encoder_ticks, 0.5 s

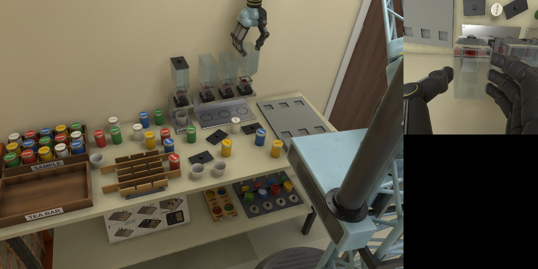R joints 19 50 51 86 -41 65 -56, 795 151 353, 0 -1 -100, -11 99 -1, 53, tips 0 -39 176, 30 37 178, 0 37 178, -30 37 178. Torso joints 608. Base. Camera -402 600 962, 73 -15 -66, -19 -98 1
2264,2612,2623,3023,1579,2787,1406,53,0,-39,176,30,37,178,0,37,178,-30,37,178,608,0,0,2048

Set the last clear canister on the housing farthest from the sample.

2270,2616,2626,3027,1579,2778,1399,38,0,-27,173,30,32,177,0,32,177,-30,31,177,608,0,0,2048
